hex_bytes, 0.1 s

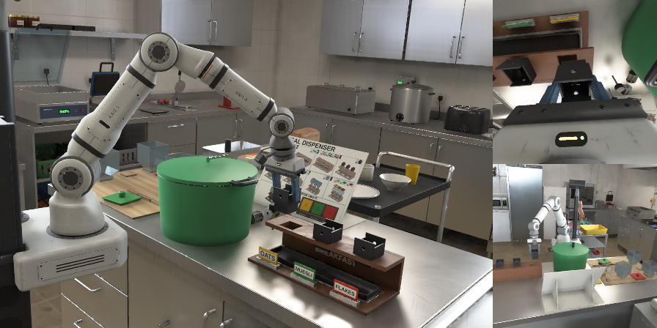R 141 439 1392, 15 98 15, -71 0 70, 57. Base. Camera 641, 1 25 97, 100 -5 0

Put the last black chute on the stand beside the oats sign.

8017D9856800800800930800800800
